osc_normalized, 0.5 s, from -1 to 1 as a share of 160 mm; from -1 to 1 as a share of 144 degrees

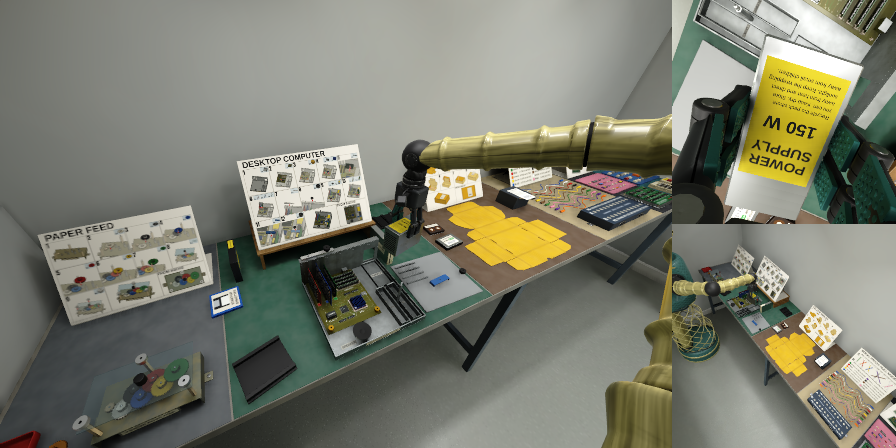R 744 -350 257, 0 0 -100, 89 46 0, 58. Base. Head -10 35. Camera 139 -17 726, 81 -14 -58, -17 -98 0

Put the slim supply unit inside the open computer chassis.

[-0.007, -0.014, 0.000, 0.000, 0.000, 0.000, 0.15, 0.044, 0.001, 0.018, 0.000, 0.000]
